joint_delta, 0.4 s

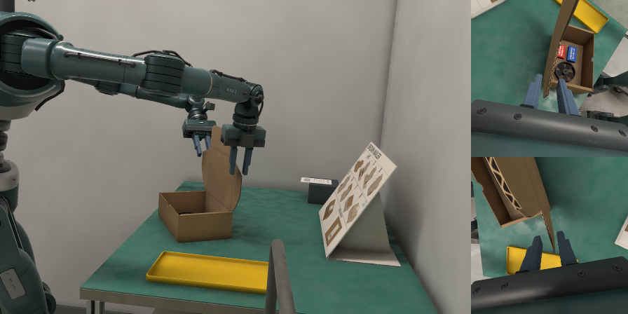R joints 85 39 -94 65 96 -79 -53, 577 -266 971, -1 13 -99, 98 -20 -3, 26. L joints 76 10 -88 29 130 -74 -88, 616 45 959, -9 -70 -71, -100 9 4, 26. Torso joints 468. Base. Camera -43 -1393 1251, 47 86 -19, 88 -46 6

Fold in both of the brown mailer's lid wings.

R491498499500494510502500 L499500500500500500499500 B500500500
